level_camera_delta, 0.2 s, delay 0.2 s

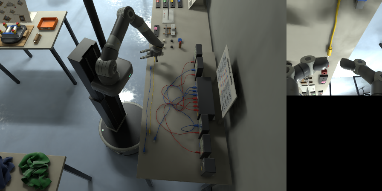R -17 1449 1311, -14 89 44, -99 -13 -5, 21, tips 0 -23 158, 30 125 157, 0 21 161, -30 125 157. Base. Camera 1507, -7 86 51, 100 8 0

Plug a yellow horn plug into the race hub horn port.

R501514509500502500499t500500500i500500500m500500500r500500500
